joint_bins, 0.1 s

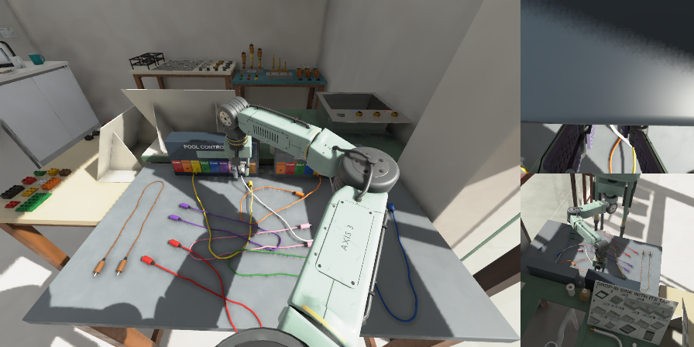R joints 37 102 -87 90 93 -87 53, 816 85 58, 19 0 -98, 1 -100 0, 27. Torso joints 596. Base. Camera 242 2 516, 77 2 -63, 2 -100 0

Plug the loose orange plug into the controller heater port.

135 134 130 135 132 125 148 57 128 128 128 128
